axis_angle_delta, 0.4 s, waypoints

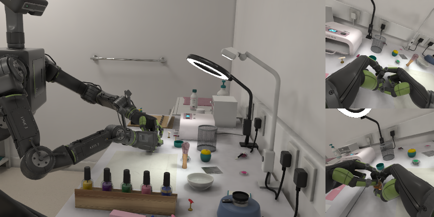R 555 -47 20, 25 78 -58, 97 -21 14, 24, tips 15 28 124, 23 67 126, 7 66 125, -10 43 56, -22 42 51. L 554 -41 52, 9 -81 -58, -99 -11 -1, 19, tips 15 -34 124, 24 -59 126, 6 -76 125, -10 -40 66, -21 -40 59. Base. Camera 419 -1368 455, 13 97 -21, 99 -13 3

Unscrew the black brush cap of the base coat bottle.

right position: 0.0 -0.1 -0.2; rotation: -0.90 0.42 -0.13 0.2; gripper: 0.9; thumb: 0.2 2.9 -1.1; index: -0.2 -1.8 -0.6; middle: -0.1 -1.3 -0.5; ring: 0.0 0.0 0.0; little: 0.1 -0.1 0.1
left position: 0.0 0.0 0.0; rotation: 0.54 0.54 -0.65 0.1; gripper: 0.0; thumb: 0.7 -4.4 -2.7; index: -0.5 2.5 -1.3; middle: 0.0 2.4 -0.9; ring: 0.0 0.0 -0.3; little: 0.0 0.0 -0.2
